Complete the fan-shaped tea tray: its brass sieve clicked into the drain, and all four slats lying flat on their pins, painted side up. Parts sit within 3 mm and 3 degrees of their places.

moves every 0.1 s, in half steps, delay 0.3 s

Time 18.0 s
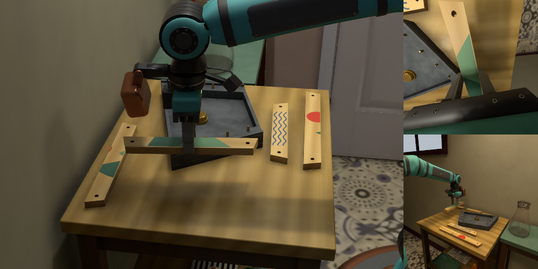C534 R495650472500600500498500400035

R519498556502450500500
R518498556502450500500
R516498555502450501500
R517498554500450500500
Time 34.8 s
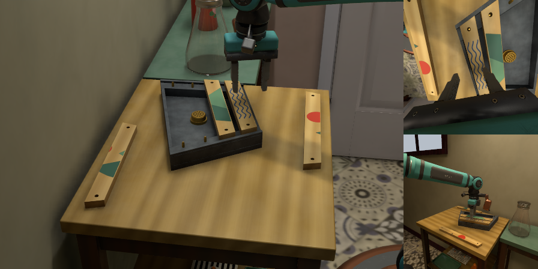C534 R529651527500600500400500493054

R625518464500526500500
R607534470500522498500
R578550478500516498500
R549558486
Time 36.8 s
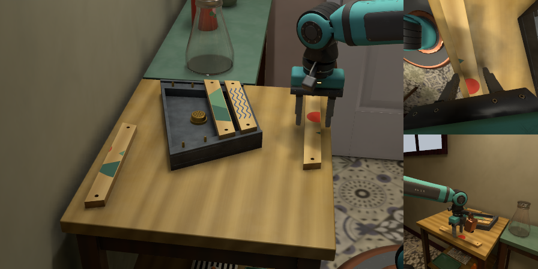C534 R563669518500600500401500517054

hold
R502498500500500500460
R502498500500500500460
R500498500500500500460
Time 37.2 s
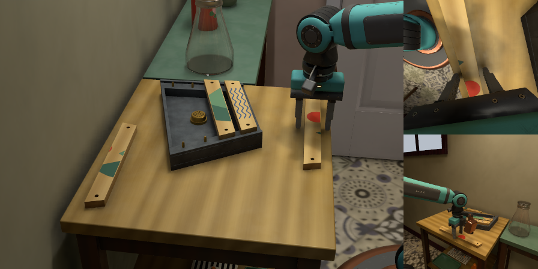C534 R563670517500600500401500517054

R500498500502500500465
R500496500
R502488500
R502474500
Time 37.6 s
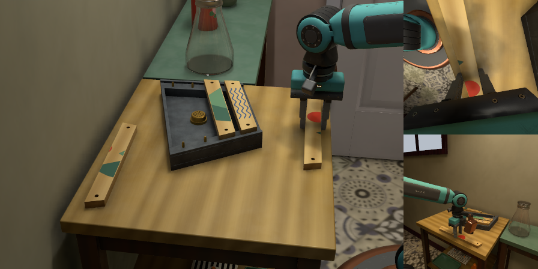C534 R563670517500600500401500517035

R502446500
R500422498
R492406499
R476404500498498500500
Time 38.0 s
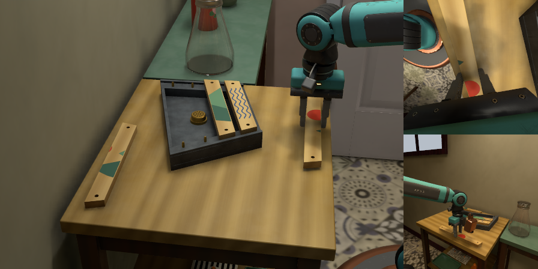C534 R563668518500600500401500517035

R452424504498496500500
R426448506498492500500
R400472508500488500500
R380488510500486500500
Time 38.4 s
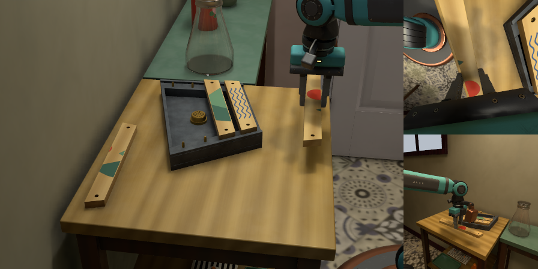C534 R561654518500600500401500516035

R370496509500486502500
R364498509500486502500
R364498508500486502500
R364498509500486502500
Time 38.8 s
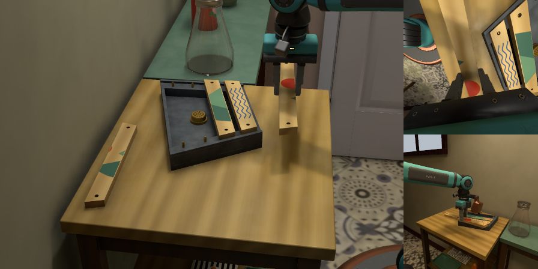C534 R544649519501600500400501510035

R364498511498484502500
R364498510498484502500
R364498509500484502500
R368500509500486500500
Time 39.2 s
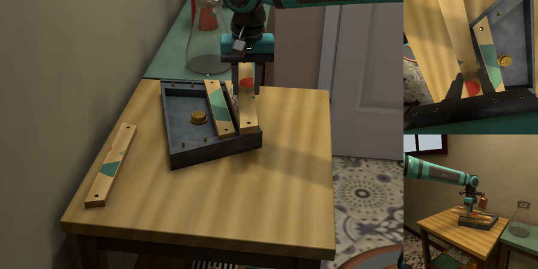C534 R522649521501600501400501502035

R382504509500488500500
R397510507500490500500
R425520506500492502500
R449530503
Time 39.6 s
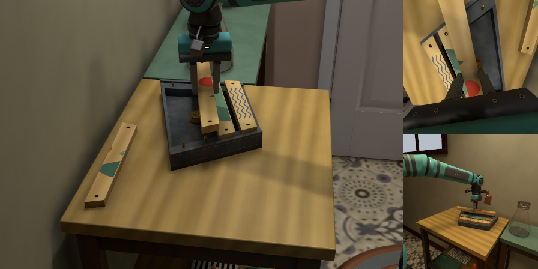C534 R500649522501600500400501493035

R474532501
R490526499
R498516500
hold
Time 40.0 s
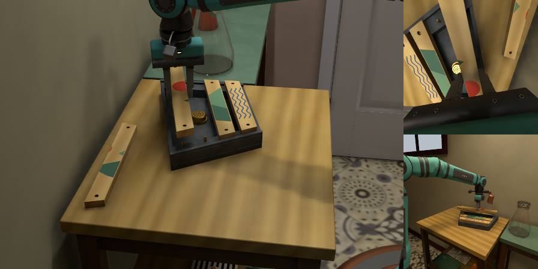C534 R487653524500600500401500488035

hold
hold
hold
R502498500500498500500
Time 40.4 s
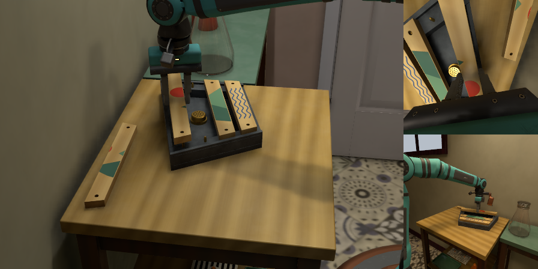C534 R486656524500600500401500488035

R502502500
R502506500
R502510500
R502510500
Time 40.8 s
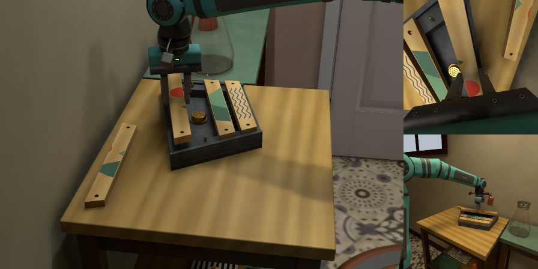C534 R486656524500600500401500488035

R502510500
R502510498
R502512498
R502512498
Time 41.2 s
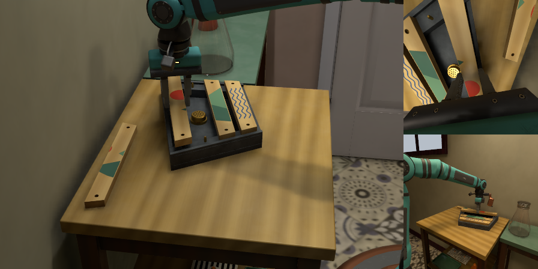C534 R486658524500600500401500488035

R502512500
hold
R502502500
hold
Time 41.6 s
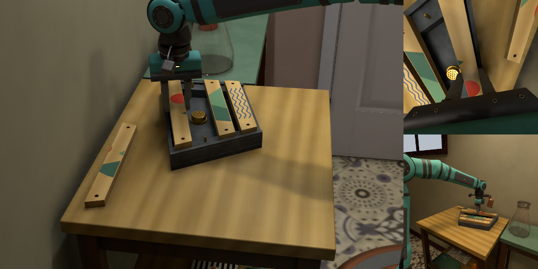C534 R486661524500600500401500488035

hold
R500498500500500500510
R500498500500500500508
hold
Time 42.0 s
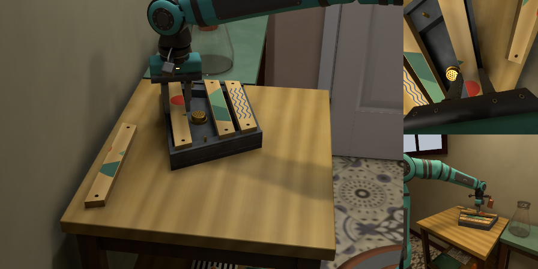C534 R486662524500600500401500488035

R502498498
R502494498
R502488498
R502474500
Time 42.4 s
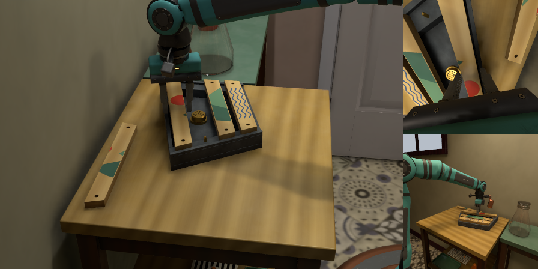C534 R486662524500600500401500488043

R502456500
R501446496
R493446489500502500500
R481456473500504500522
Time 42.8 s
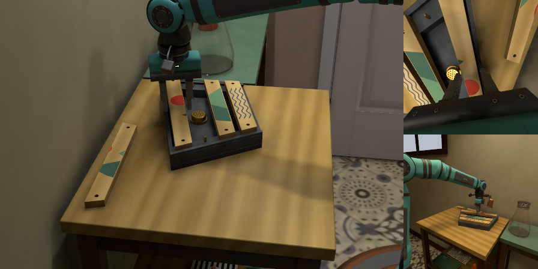C534 R486658524500600500401500488043

R467472456500508500500
R449486436500512500500
R435494417500518500500
R424498403500520500500
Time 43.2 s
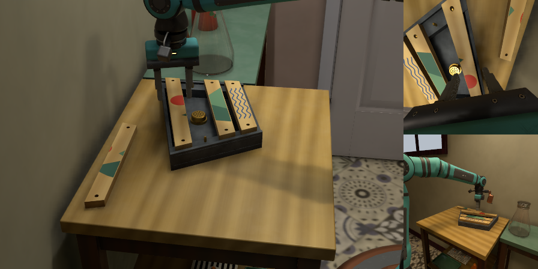C534 R483651520500600500401500489065

R418498395500520502500
R419502393500520502500
R422506398500520502500
R432520410498518500500
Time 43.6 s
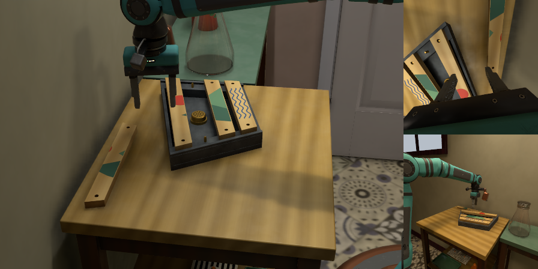C534 R473651508501600500400501498065

R444536427498514500500
R462550449498510500500
R479556470
R490550485
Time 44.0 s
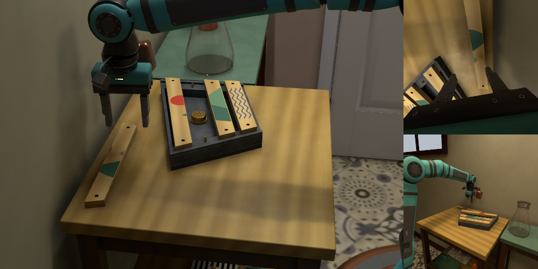C534 R459654490501600501401501510065

R498538496
R500522500
R502510500
hold
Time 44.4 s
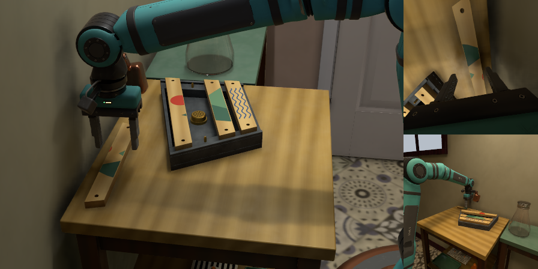C534 R456662486501600500401501513065

hold
hold
hold
hold
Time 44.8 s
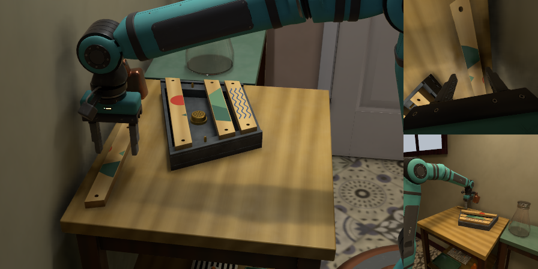C534 R456664486500600500401500513065

R504496501
R504496503
hold
hold
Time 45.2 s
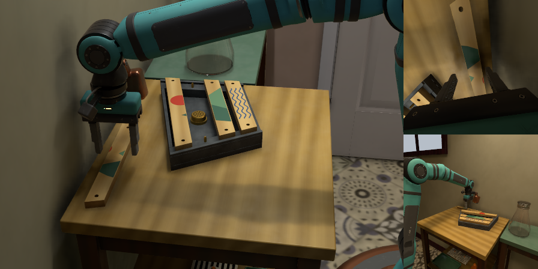C534 R456664486500600500401500513065

hold
R502502500
R502510500
R502522500
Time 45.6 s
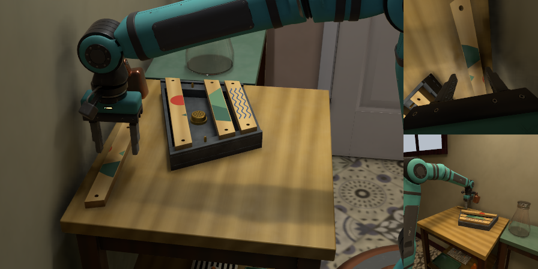C534 R456664487500600500401500513065

R502530500
R502530502
R502522502
R502512502
